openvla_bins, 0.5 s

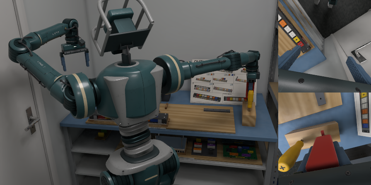R 648 -12 1711, 7 92 39, 29 -39 87, 42. L -320 -134 1490, 6 92 38, -87 23 -44, 110. Base. Camera 836, -6 -92 -38

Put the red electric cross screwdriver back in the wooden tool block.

128 133 129 128 128 128 74 128 128 128 128 128 128 255 128 128 128
